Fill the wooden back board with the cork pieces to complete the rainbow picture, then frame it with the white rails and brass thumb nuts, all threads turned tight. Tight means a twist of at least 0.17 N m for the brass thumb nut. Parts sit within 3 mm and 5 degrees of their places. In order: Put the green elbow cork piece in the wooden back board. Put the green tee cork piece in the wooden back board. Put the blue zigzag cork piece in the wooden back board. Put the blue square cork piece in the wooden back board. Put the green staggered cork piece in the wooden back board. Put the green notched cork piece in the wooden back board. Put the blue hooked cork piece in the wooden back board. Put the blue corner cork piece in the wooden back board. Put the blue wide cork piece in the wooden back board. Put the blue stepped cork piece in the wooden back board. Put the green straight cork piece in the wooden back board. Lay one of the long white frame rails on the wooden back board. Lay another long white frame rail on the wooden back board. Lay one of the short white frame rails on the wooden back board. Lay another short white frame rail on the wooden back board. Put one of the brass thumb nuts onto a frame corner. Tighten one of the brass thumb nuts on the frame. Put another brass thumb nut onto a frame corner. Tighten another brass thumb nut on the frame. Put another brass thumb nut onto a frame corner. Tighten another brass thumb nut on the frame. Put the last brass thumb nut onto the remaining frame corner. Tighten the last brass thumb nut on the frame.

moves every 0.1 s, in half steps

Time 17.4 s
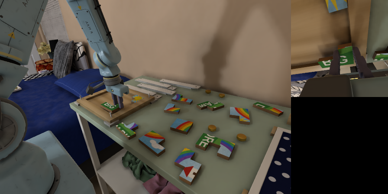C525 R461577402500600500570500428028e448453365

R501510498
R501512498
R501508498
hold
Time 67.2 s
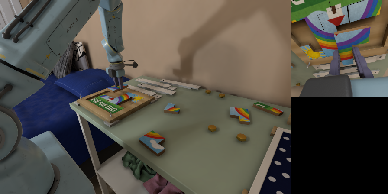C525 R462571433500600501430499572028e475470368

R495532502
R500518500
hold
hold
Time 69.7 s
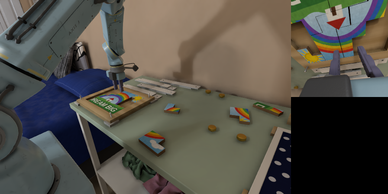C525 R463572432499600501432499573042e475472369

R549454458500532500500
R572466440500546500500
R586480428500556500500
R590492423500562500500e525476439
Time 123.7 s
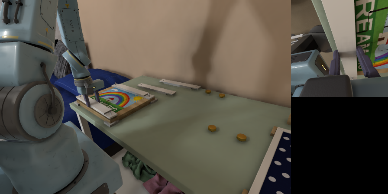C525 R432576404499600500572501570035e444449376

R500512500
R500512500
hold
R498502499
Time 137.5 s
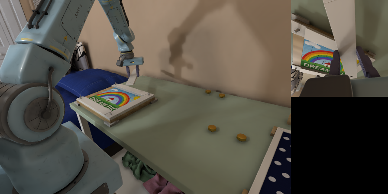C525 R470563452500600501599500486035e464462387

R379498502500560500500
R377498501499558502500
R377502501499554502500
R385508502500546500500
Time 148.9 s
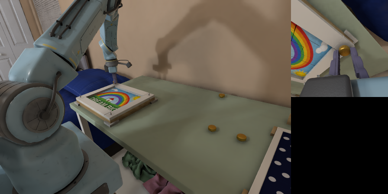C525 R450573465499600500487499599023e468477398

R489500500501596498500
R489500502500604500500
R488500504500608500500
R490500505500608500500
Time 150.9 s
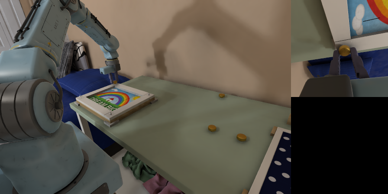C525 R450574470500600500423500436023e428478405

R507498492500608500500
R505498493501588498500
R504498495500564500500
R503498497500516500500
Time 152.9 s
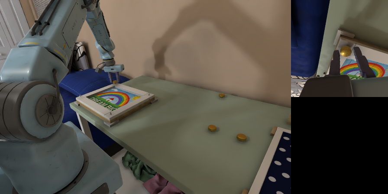C525 R445573468500600500599500487030e449474401

R503500486500390500500
R504500489500390500500
R506500489500390500500
R508500490500390500500
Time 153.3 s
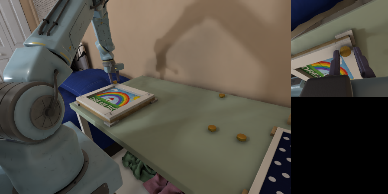C525 R445573465500600501576500565030e458474399

R512500491498390499500
R513502494498392499500
R511502498499396502500
R511500500499396502500
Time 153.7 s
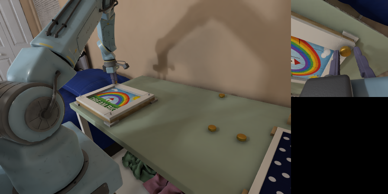C525 R448573464500600500514500599030e466476398

R512500502500398500500e544520496
R511502504500398500500e558534497
R511502506500396500500e573550498
R507500509500406500500e559548500
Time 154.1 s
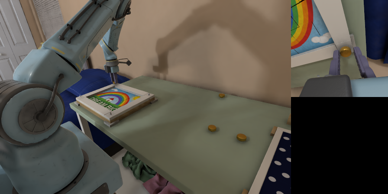C525 R450573465500600500431500573030e478483398

R505498510500424500500e529530502
R500500506500452500500e508512503
R499500502500482500500
R500500500499496502500
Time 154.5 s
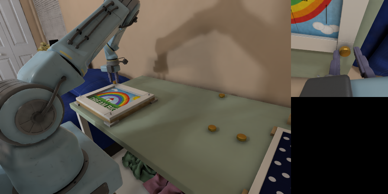C525 R451573466500600501409500542030e482487398

hold
hold
R500500500500504500489
R498500499500526500500
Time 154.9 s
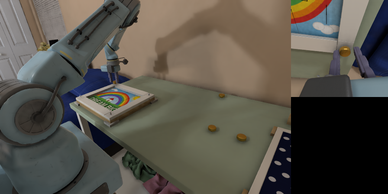C525 R451573466499600500410499543030e482487398

R495500496500554500500
R492500493501580498500e460466501
R490500492500598500500e427444502
R489498496500606500495e421448502
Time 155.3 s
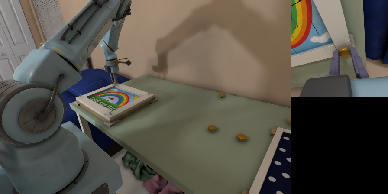C525 R450574465499600500447499585023e474480398

R492498499500606500500e442468503
R491498501500606500500
R491498501501604498500
R490498503501606498500
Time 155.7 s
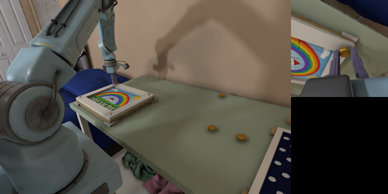C525 R447574465499600500523500597023e463475399

R492498506500610500500
R494498506500610500500
R495498509500610500500
R495496509500610500500
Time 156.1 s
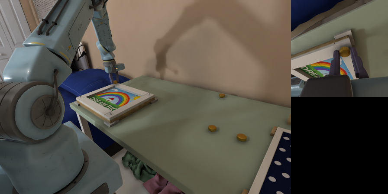C525 R446574466499600501582500557023e455474400

R497496509500610500500
R499496510500612500500
R501496509498610499500
R506498508498608499500
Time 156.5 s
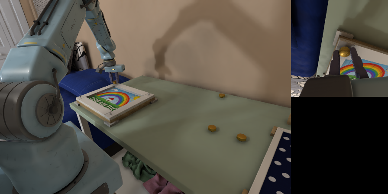C525 R445574468499600501597501477023e447474402

R506498508500610500500
R508496507500610500500
R509496505500610500500
R509498503500610500500
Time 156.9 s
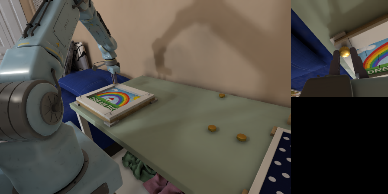C525 R447574470499600501539501408023e439475403

R510498501500612500500
R509496499500608500500
R510496497500610500500
R508496494500610500500
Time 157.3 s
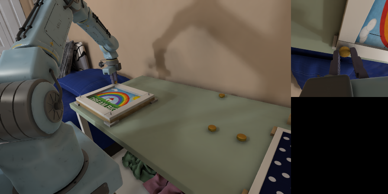C525 R449574470500600501457501410023e431476404

R508498494499610502500
R507498492499608502500
R503496491500606500500
R501496492500592500500
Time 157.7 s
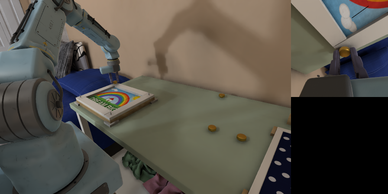C525 R451574468500600500405500470023e423479405

R500496494500570500500
R501498498500520500500
R501498503500468500510
R501498509500428500508
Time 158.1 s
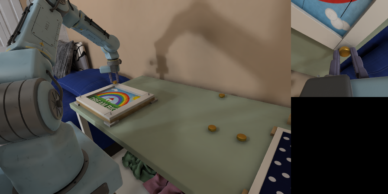C525 R451574468500600500401500488025e421479405

R500498511500404500500
R496500511500392500500
R492500510500388500500
R489500507498390499500
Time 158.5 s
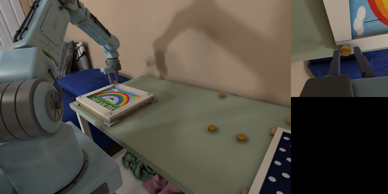C525 R450574470500600501438500421031e429477405

R490502505498392499500
R488500504500390500500
R487500500500390500500
R487500495500392500500
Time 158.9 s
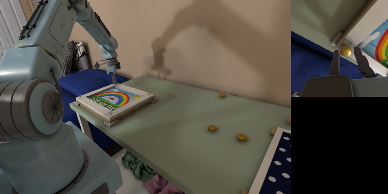C525 R447574471500600500517500402031e437476404

R487500495500392500500
R489500494500390500500
R491500490500390500500
R494500487500392500500
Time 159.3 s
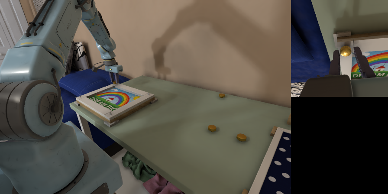C525 R445574470500600500578501438031e444474402

R496500486500390500500
R498500487500390500500
R500500487500392500500
R504500489500390500500
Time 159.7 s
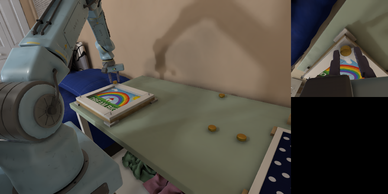C525 R444574467500600500599500517031e452473400

R508500488500390500500
R510500489500390500500
R510500491500392500500
R510502495500394500500
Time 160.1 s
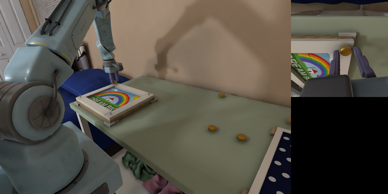C525 R447573464500600500544500590031e460474399

R511502498500396500500
R513500500500396500500
R513500500500394500500e544518496
R511502504500392500500e563536496
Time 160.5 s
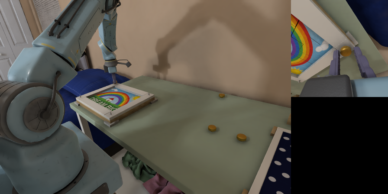C525 R449573464500600501466499594031e469477398

R511502506499392502500e579554498
R509500510499404502500e563550501
R505500510500426500500e528530504
R500500506500454500500e508512503
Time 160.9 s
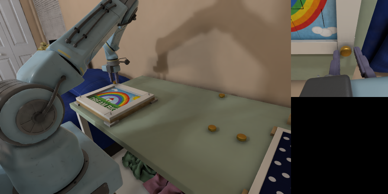C525 R451573466499600501413499550031e481486398

R499500502500480500500
hold
hold
R498500499500504500489
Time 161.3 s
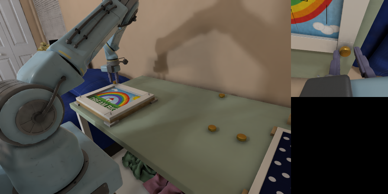C525 R451573466499600501409499542031e481486398

R496500499500526500500
R494500498500552500500
R493500495500580500500e461470501
R491502495500600500500e429448503
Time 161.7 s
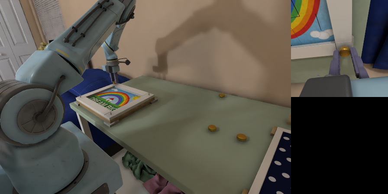C525 R450573465499600500431499572023e477483398

R491500497500606500500e420450504
R490498499500606500495
R489498500500608500500
R490498503501608498500
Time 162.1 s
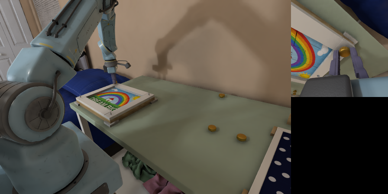C525 R448574465499600500494500600023e464476399

R490498505501608498500
R492498506500610500500
R493498508500610500500
R495498509500608500500
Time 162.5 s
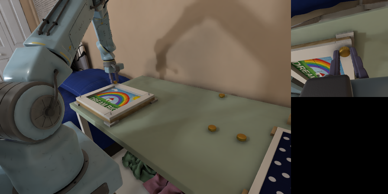C525 R446574466499600500570500571023e456474400

R497498509500610500500
R499498510500610500500
R499498510500612500500
R501498509498610499500
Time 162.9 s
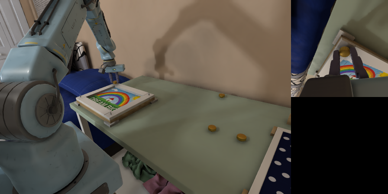C525 R445574468499600501600501495023e447474402

R503498510498608499500
R506498508500610500500
R508498507500610500500
R509498505498610499500
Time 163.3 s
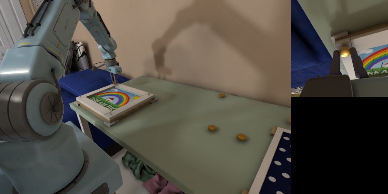C525 R446574470499600501555501416023e439475403

R509498503498608499500
R508498501500608500500
R509498499500610500500
R508498496500608500500
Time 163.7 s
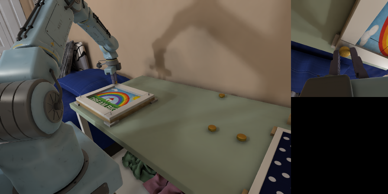C525 R449574470500600500475500403023e432477404

R508498496500610500500
R506498494500610500500
R505498493500608500500
R503498492500608500500
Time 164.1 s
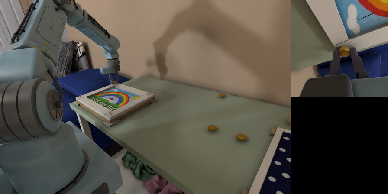C525 R450574468500600500412500453023e424479405

R500498494500592500500
R499498496502566501500
R500498500502516501500
R500498506500464500510
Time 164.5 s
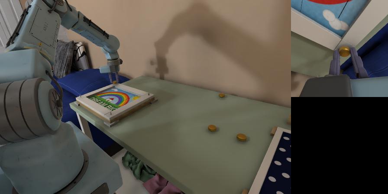C525 R451574467500600500400500497023e419481405

R500498511500424500508
R500498513500400500500
R497500509500390500500
R493500508500390500500
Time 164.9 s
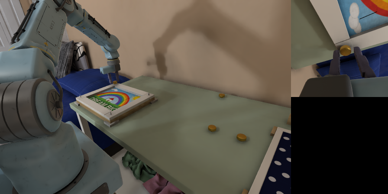C525 R450574470500600500425500434031e426478405

R488500509500390500500
R487500506500392500500
R489500502500392500500
R488500498500392500500
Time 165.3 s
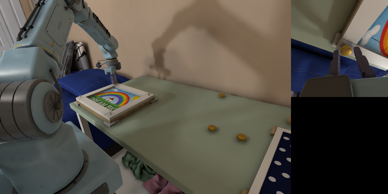C525 R448574471500600501498501400031e434476404

R487500495500392500500
R487500495500390500500
R490500492500390500500
R491502490498390499500
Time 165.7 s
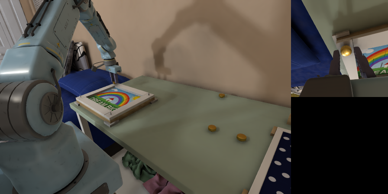C525 R445574470499600501573501432031e441475403

R493500489500392500500
R496500488500392500500
R501500485500390500500
R501500485500390500500
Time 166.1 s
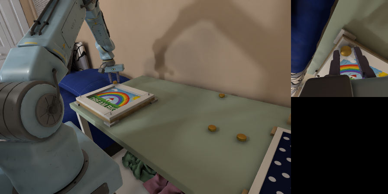C525 R444574468500600500600500498031e449474401

R505500487500390500500
R506500489500390500500
R510500491500390500500
R512500491500392500500
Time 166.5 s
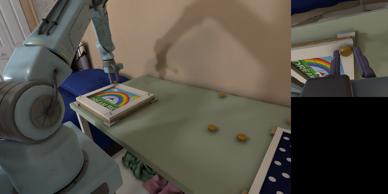C525 R446574465500600500560500580031e457474399

R513500494500394500500
R511502498500394500500
R513500500500396500500
R512500502499396502500
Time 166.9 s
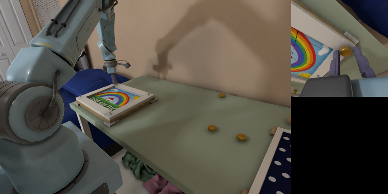C525 R448574464500600500484500599031e466476398

R511500504499392502500e556530498
R511502506500392500500e575548498
R509500510500408500500e559544500
R503500510500428500500e528528504
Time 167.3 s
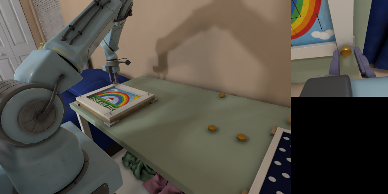C525 R451573465500600500420500560031e478484398

R498500506500454500500
R499500502500482500500
hold
hold
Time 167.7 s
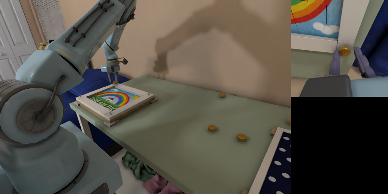C525 R451573466500600501409500542031e480485398

R496502499500526500489
R495502496500554500500
R491500495500582500500e458468500
R489500494500602500500e427452502
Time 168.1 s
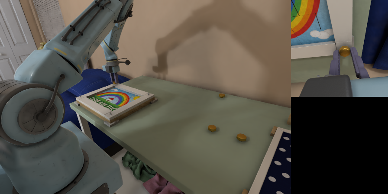C525 R450574465500600500430500572024e475482398

R489498496500608500500e434460502
R488498498502606501495
R487498500502604501500
R487498502500606500500
